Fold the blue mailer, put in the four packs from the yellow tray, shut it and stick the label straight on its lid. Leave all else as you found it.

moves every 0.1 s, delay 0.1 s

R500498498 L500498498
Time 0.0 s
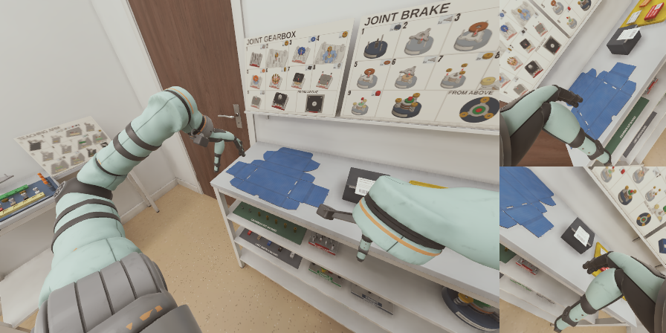C535 R550584299500600500570500571081t513490603i518589604m503589605e591525237 L477563353500600500429500429081t513510603i518411604m503411605e398554319 E545528

R500495498e497491499 L500495498e499494499
R499488498e491474496 L499487498e496483496
R499479498501500499500e486462493 L498479497501500499500e494472494
R499473497e485459492 L498474496e495467494
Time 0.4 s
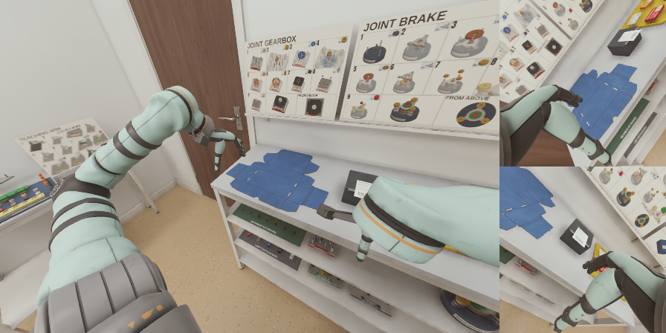C534 R551584300500600500570500571081t513490603i518589604m503589605e590522236 L478562354500600500429500429081t513510603i518411604m503411605e398554319 E545528

R499473497e487462492 L499473497e498467497
R501477499e489467494 L501476499e498469497
R501479500e489470495 L501479500e498469497
R501480500500500501500e490472496 L501480500e498471497
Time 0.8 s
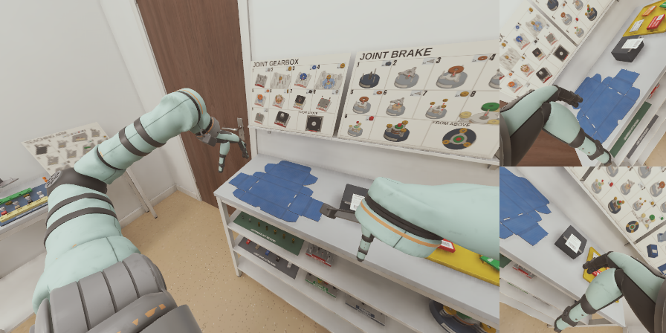C532 R555584304501600500571499571081t513490603i518589604m503590605e589516237 L483563358501600500429501430081t513510603i518411604m503411605e401551322 E545528

R501484499e490474497 L501483499500500500500e498474497
R501490499e491480499 L501490498e498481498
R500497499e494490501 L500497499500500501500e500492500
hold
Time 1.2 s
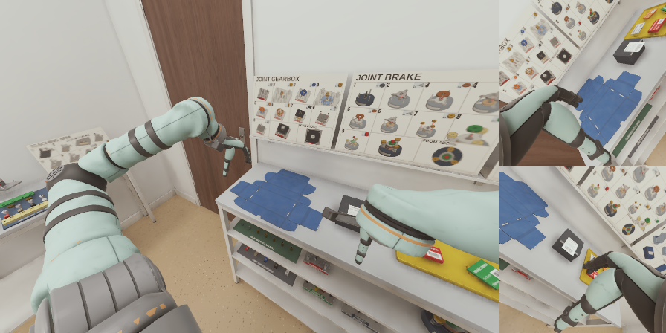C531 R559587307500600500571500571081t513490603i518589604m503590605e587513238 L486566361500600500429500430081t513510603i518411604m503411605e403548324 E545528

R501499499 L501498499
R501497499500500500500
hold
B500502501
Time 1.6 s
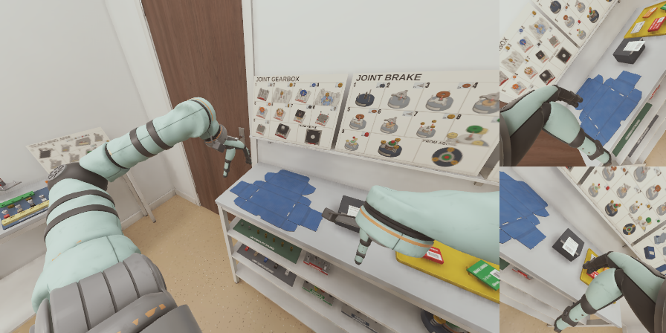C531 R559587307500600500571500571081t513490603i518589604m503590605e586512238 L486566361499600500429499430081t513510603i518411604m503411605e403547323 E545528

B502509503
B504519506
B506529509
B508538512
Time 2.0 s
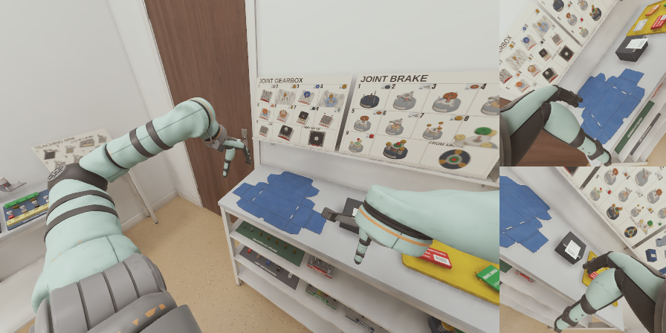C531 R558587308500600501571500571081t513490603i518589604m503590605e586512239 L486566362499600500429499430081t513510603i518411604m503411605e403548325 E545528

B510547515
B512554517
B512558519
B512561520
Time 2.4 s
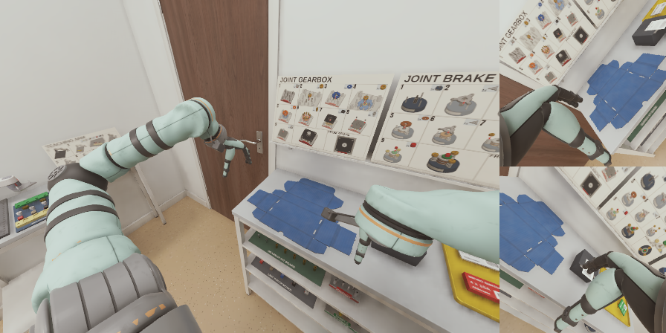C531 R558587308500600500571500571081t513490603i518589604m503590605e588512235 L486566361499600500429499430081t513510603i518411604m503411605e406548322 E545528

R499498497 B513563520
B513562520
B512559519
B511555518
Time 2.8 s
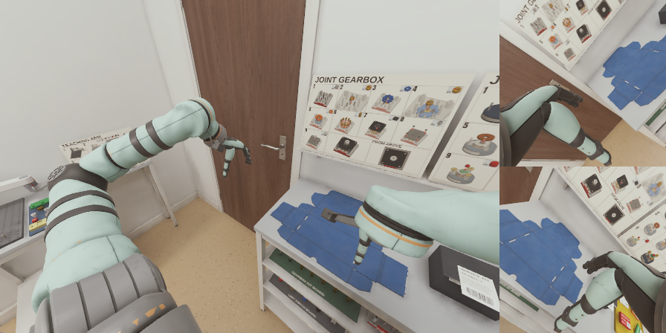C531 R559587307500600500571500571081t513490603i518589604m503590605e589512234 L486566361500600500429499430081t513510603i518411604m503411605e406548321 E545528

B510549516
B509541513
B507533511
B505524508
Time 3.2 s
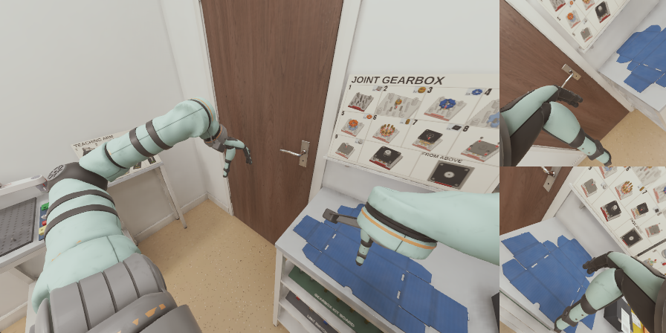C531 R559587306500600500571500571081t513490603i518589604m503590605e589512234 L487566360500600500429499430081t513510603i518411604m503411605e406547321 E545528

B503513504
hold
hold
hold
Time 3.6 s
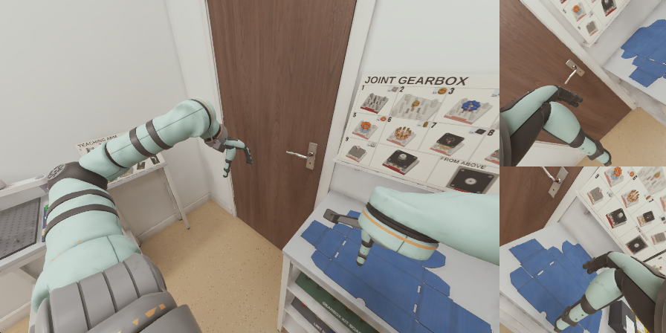C531 R559587306500600500571500571081t513490603i518589604m503590605e588512237 L487566360500600500429499430081t513510603i518411604m503411605e404547323 E545528

hold
hold
R498499501 E499500
E484506
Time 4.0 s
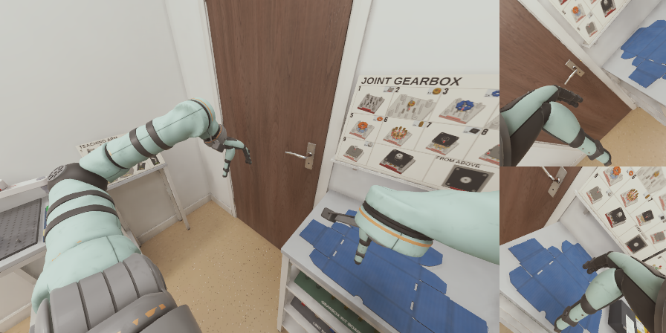C531 R558587307500600500571500571081t513490603i518589604m503590605e586512238 L486566361500600500429499430081t513510603i518411604m503411605e403548324 E545528

E456516
E422529
E395539
E380545
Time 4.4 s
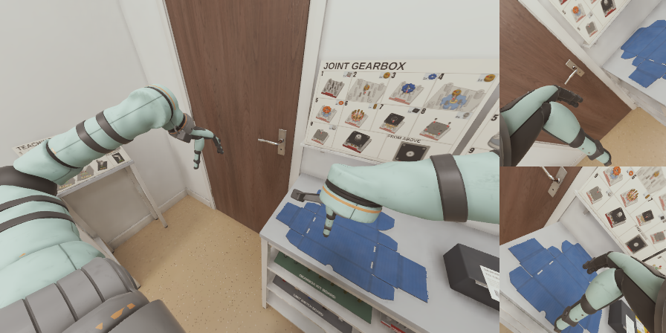C536 R540585319500600500554500584081t513490603i518589604m503590605e582510258 L458564356499600500446499416081t513510603i518411604m503411605e385546302 E532533

E382544
E401537
E435524
hold
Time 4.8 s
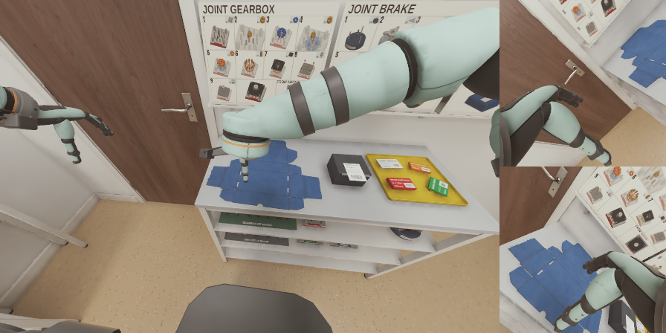C548 R493582330500600500508500600081t513490603i518589604m503590605e559507296 L403561325500600499492499400081t513510603i518411604m503411605e364542242 E504543

hold
hold
hold
hold
hold
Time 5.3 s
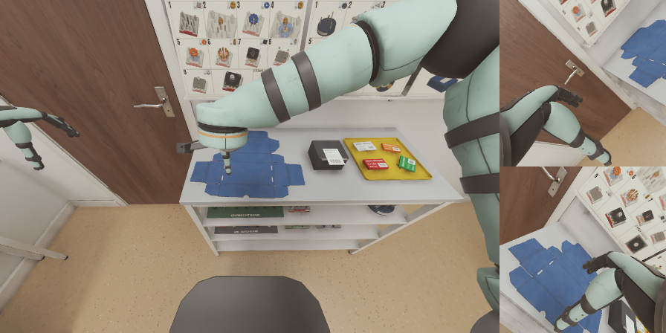C549 R486581330500600500501500600081t513490603i518589604m503590605e554506301 L396560318500600499499499400081t513510603i518411604m503411605e364541233 E500545

hold
L501499499
L499501502501499498500
L495504507502498495500e499510502
L492508512502498493500e499515506
L491514518503497491500e499519508
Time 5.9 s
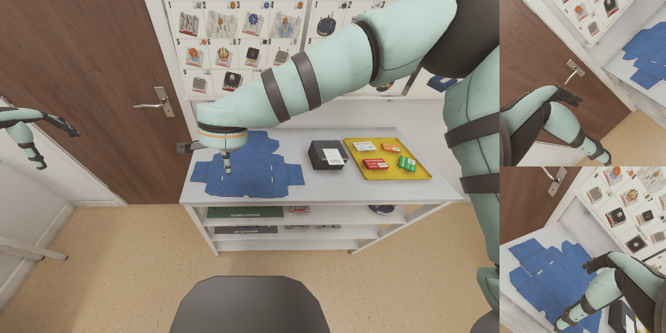C549 R486581330500600500501500600081t513490603i518589604m503590605e554506301 L395561319504600501501501400081t513510603i518411604m503411605e363543233 E500545

Re500500500 L491520524504497488500e500526510
L493526529505498487500e501531514
L498533536505498487500e504536523
L507539541504499487500e507537530
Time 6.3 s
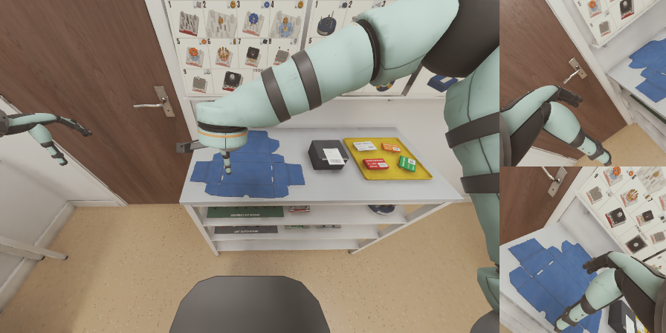C549 R486581330500600500501500600081t513490603i518589604m503590605e554506301 L391571330521598505505505400081t513510603i518411604m503410605e363554238 E500545

L519543546504502489500e511535536
L531545551505504492500e516532542
L544545552505506494500e521527547
L556543550505509498500e525521550
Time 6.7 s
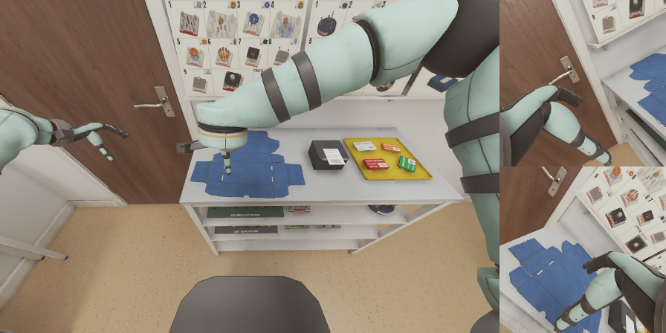C549 R486581330500600500501500600081t513490603i518589604m503590605e554506301 L399590351537592509503508400081t513510603i518411604m503410605e369568254 E500545

L564538547506511502500e529514552
L568531542507512505500e532506551
L568524537508513509500e534498549
L563517531509513512500e535493544
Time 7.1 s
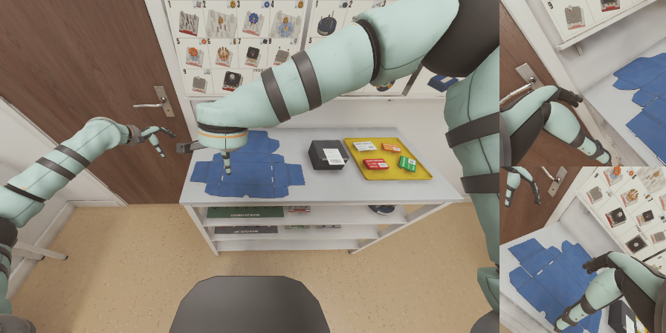C549 R486581330500600500501500600081t513490603i518589604m503590605e554506300 L425608372538592508487514402081t513510603i518411604m503410605e381574276 E500545

L556510525510513512500e533489538
L548505521510512512500e531487532
L538502516509510512500e528487526
L529498512508508510500e523488520
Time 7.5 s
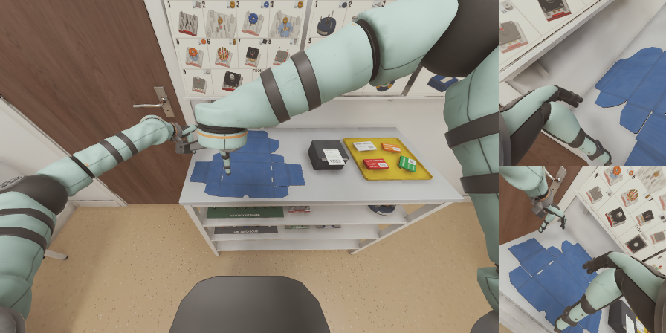C549 R485581330500600500501500600081t513490603i518589604m503590605e553506300 L449615385523596515464522409081t513510603i518411604m503410605e395569293 E500545

L521497509507506508500e517491514
L513497504504504505500e511495509
L505497501e506498504
hold
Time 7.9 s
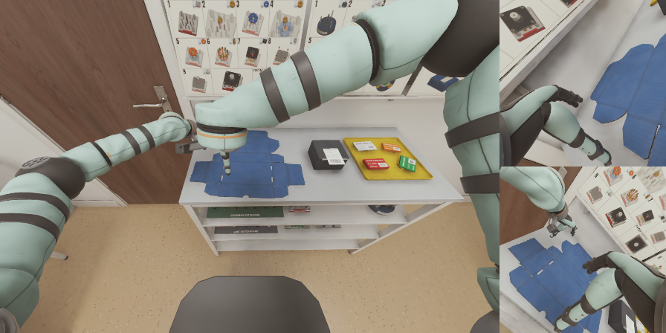C549 R485581330500600500501500600081t513490603i518589604m503590605e553506300 L458615390513597522453526416081t513510603i518411604m503410605e402565299 E500545

hold
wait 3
L502498498
L502497497
hold
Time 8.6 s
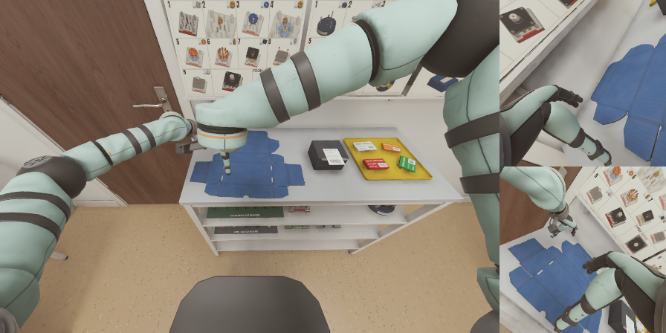C549 R485581330500600500501500600081t513490603i518589604m503590605e553506300 L458615390513597522452526416081t513510603i518411604m503410605e403565300 E500545

L501497498
hold
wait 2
R500500498499501501500
R498502495495503504500
